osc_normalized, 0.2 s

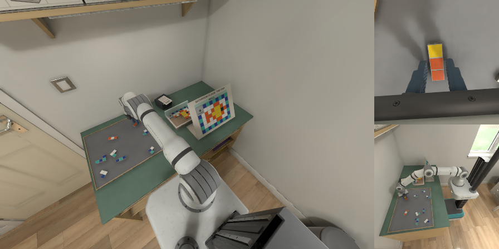R 781 64 31, 0 0 -100, -85 -53 0, 29. Base. Head -36 51. Camera -14 106 827, 51 -37 -78, -58 -81 0

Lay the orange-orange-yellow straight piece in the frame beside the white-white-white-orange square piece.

[-0.002, -0.001, -0.029, 0.000, 0.000, 0.000, 0.48, 0.000, 0.000, 0.000, 0.000, 0.000]
